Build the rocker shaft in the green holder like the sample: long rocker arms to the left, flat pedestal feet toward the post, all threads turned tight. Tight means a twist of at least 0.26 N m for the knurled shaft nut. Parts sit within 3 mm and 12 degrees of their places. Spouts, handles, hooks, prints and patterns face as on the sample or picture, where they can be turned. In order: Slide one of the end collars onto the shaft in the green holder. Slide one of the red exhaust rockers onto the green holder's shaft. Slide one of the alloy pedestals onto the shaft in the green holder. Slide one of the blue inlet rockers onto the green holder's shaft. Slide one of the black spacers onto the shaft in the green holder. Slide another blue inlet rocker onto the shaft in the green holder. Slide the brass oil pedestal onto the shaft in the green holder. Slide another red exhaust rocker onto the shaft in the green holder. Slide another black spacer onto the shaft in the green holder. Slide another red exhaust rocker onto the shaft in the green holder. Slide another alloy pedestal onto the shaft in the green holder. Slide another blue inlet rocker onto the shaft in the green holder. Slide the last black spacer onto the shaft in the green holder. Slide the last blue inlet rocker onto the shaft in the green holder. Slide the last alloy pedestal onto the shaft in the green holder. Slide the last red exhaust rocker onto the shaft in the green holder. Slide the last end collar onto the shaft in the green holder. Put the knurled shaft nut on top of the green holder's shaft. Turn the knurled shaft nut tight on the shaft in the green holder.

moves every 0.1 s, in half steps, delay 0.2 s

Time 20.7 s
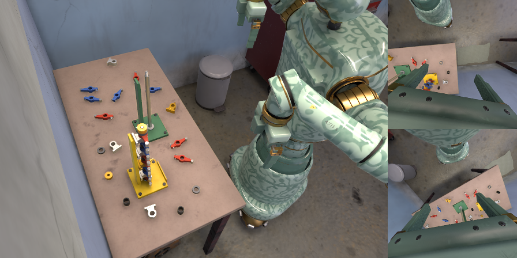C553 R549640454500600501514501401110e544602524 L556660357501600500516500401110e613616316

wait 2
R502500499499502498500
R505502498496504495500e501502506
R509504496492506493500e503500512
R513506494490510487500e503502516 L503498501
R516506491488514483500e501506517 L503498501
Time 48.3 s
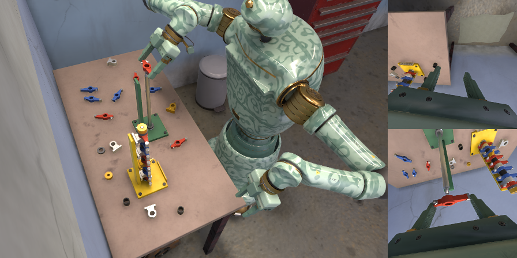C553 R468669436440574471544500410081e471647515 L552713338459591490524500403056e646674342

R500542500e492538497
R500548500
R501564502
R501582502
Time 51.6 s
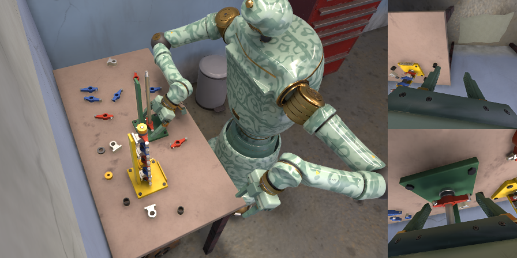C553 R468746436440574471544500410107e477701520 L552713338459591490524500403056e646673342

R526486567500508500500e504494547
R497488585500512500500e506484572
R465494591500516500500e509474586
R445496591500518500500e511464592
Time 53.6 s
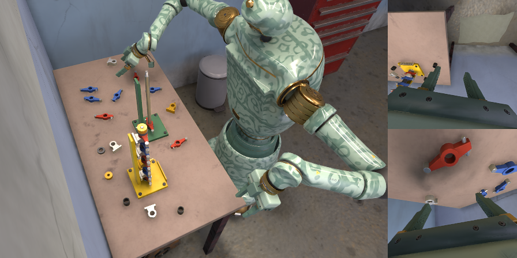C553 R424741525433574505492500400107e501674577 L552713338459591490524500403056e646673342

R460498562500512500500
R476498539500508500500
R490498518
hold
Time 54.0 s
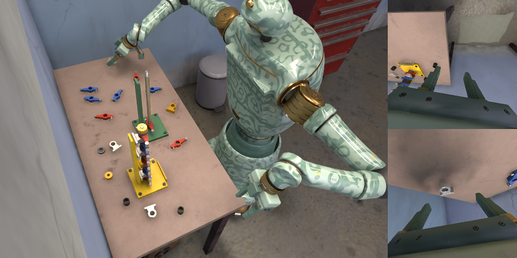C553 R414741540434575512482500402107e501673577 L552713338459591490524500403056e646673342

hold
hold
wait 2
R503524501501500502460
R503550503501502502460
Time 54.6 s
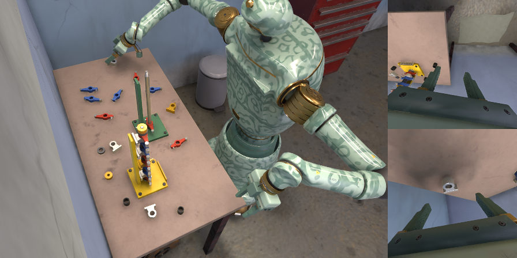C553 R413741541434575512481500402107e501673577 L552713338459591490524500403056e646673342

R502556504500502500460e486510489
R501548502500500500500e485512487
R500526500
R502510499500500500460
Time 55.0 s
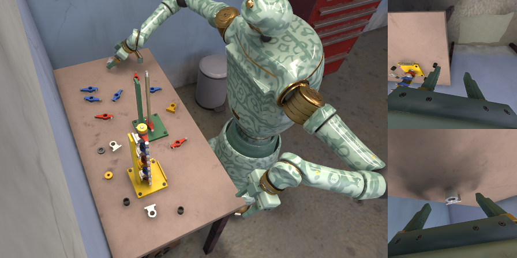C553 R413751542434574513481500402105e499676575 L552713338459591490524500403056e646674342

R500500500500500500482
hold
hold
R503500501500500500460
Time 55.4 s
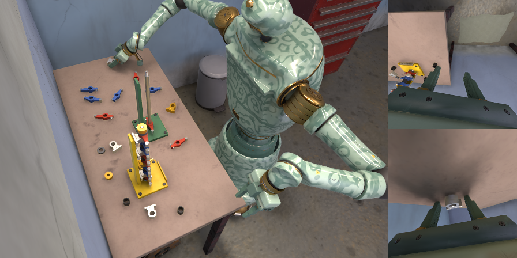C553 R413753542434574513481500402056e498677574 L552713338459591490524500403056e646673342

R503498501500500500460
R500498500500500500471
R500498500
R500484500
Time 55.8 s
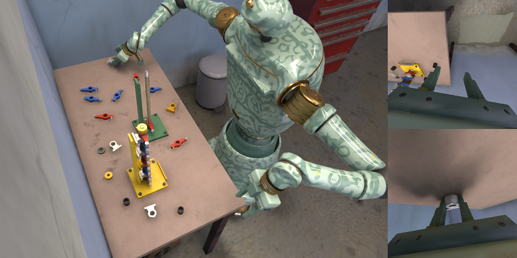C553 R414753542434574513481500402029e499677574 L552713338459591490524500403056e646673342

R502458499
R507432490500498500500
R515414475500494500500
R524412456500490500500
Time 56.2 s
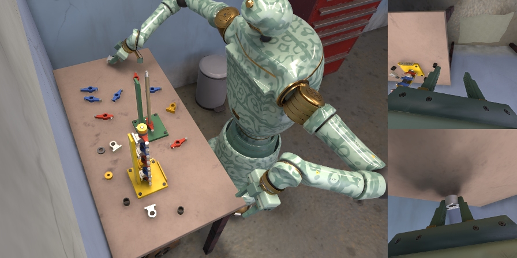C553 R414745541434574513481500402029e500674576 L552713338459591490524500403056e646673342

R534422439500488500500
R539430427500486500500
R541434422500484500500
R541436422500484500500
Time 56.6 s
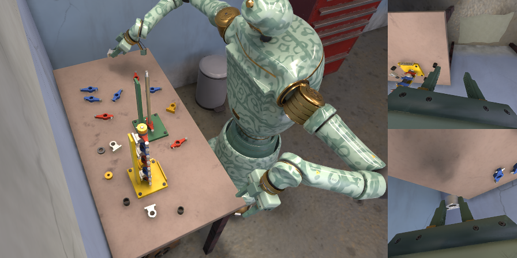C553 R421728529433574507490500401029e503670578 L552713338459591490524500403056e646673342

R541436422500484500500
R541436422500484500500
R541434422500484500500
R541434422500484500500
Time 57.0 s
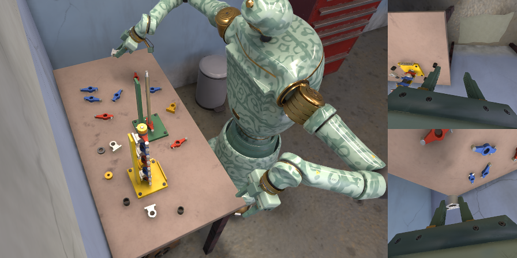C553 R430712510433574498503500400029e500670576 L552713338459591490524500403056e646673342

R541434422500484500500e462492469
R541436422500484500500
R541434422500484500500
R541434422500484500500
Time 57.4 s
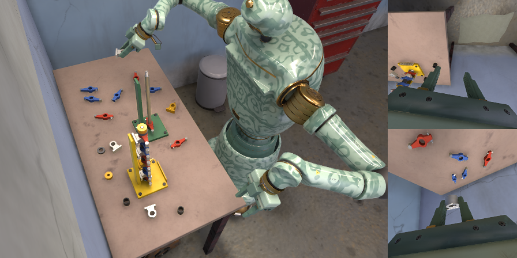C553 R438700495433574491513500401029e492668570 L552713338459591490524500403056e646674342

R541434422500482500500
R541436422500482500500
R542436424500484500500
R542436424500486500500
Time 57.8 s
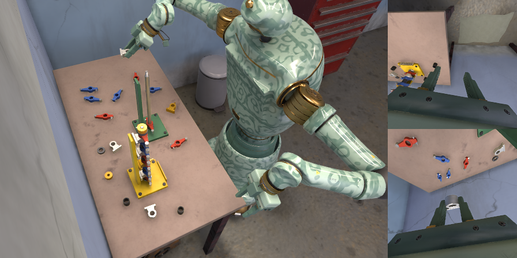C553 R447686479435574483526500403029e482664558 L552713338459591490524500403056e646674342

R542434424498484501500
R541438422498484501500
R543442421500484500500
R545454416500486500500
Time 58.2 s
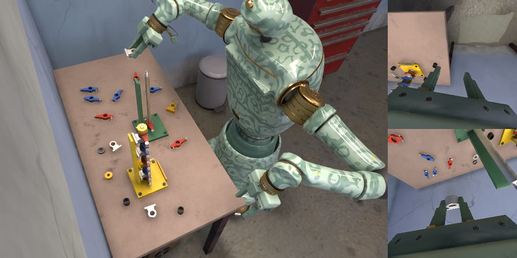C553 R456671460438574475537500407029e475654542 L552713338459591490524500403056e646674342

R550470411500490500500
R545488420500494500500
R534500436498496501500
R521506460
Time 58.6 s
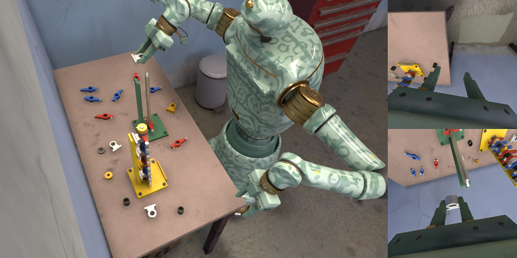C553 R465666443439574472543501410029e473643524 L552713338459591490524500403056e646674342

R510504484
hold
R501498502
R500498500
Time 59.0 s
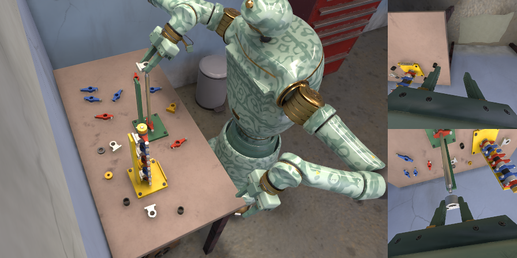C553 R468667438439574471544500410029e473642519 L552713338459591490524500403056e646674342

hold
hold
hold
R501506502
R500516500500502500500
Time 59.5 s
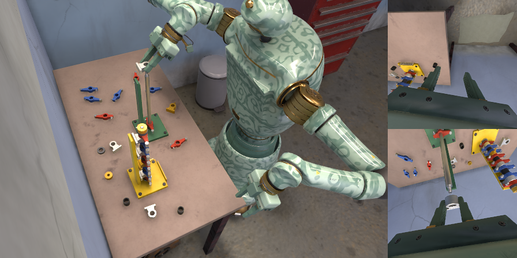C553 R468667438439574471544500410029e473642519 L552713338459591490524500403056e646674342

R500530500e492524497
R502542499
R503548501
R501552502
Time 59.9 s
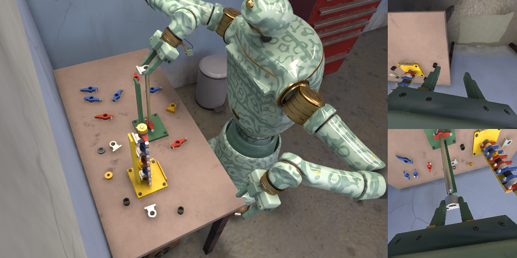C553 R468673438439574471543500410029e471646518 L552713338459591490524500403056e646673342

R500568500
R500586500
R500598500e490578498
R500606500e494584501
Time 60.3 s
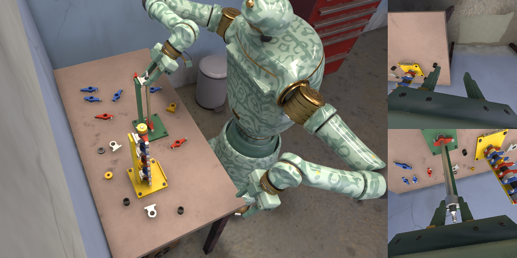C553 R468688438439574471543500410029e470655518 L552713338459591490524500403056e646673342

R500610500e499582503
R500610500
R500610500
R500608500
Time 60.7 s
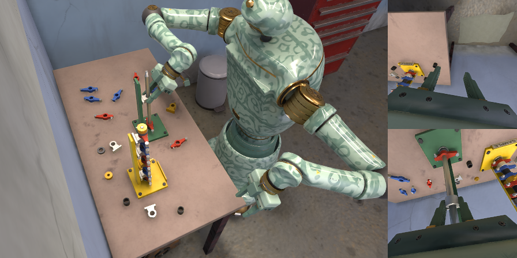C553 R468715438439574471543500410029e469674518 L552713338459591490524500403056e646673342

R500606500
R500600500499500498500
R500576500
R500548500e506522499
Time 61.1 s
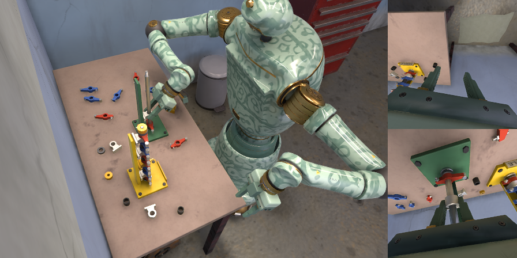C553 R468737438440574471543500410029e472689520 L552713338459591490524500403056e646673342

R502522499e501506497
hold
hold
hold
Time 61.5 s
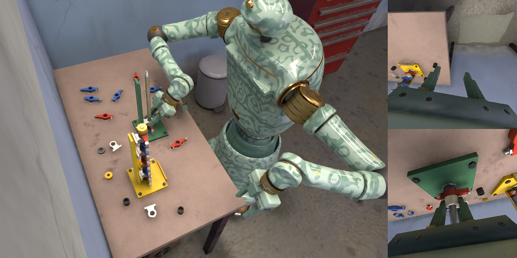C553 R468741438439574471543500410029e473692520 L552713338459591490524500403056e646674342

R500502500500500500525
hold
hold
hold
R515494509
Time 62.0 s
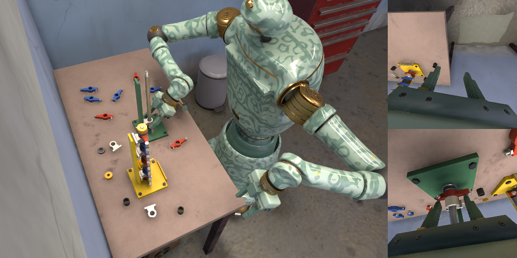C553 R468742438439574471543500410054e473692520 L552713338459591490524500403056e646674342

R540488519
R553486533500494500500
R548488548500482500500
R529492555500472500500
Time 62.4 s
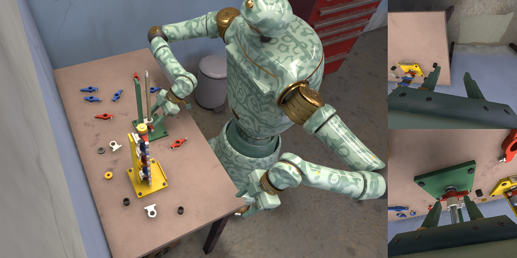C553 R475740442440574470545500411054e474693522 L552713338459591490524500403056e646674342

R509498553500466500500e513462600
R494500549500462500500
R490502546500460500500
R490502546500460500500
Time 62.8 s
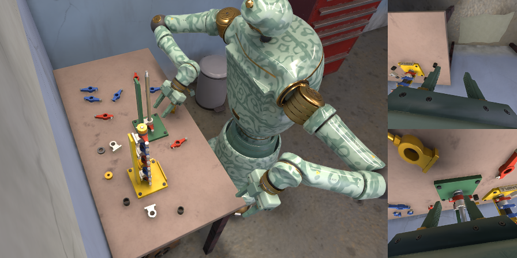C553 R478739454451574454568500427054e477687542 L552713338459591490524500403056e646674342

R492500545500460500500
R492500545500460500500
R493500547500460500500
R493502547500460500500
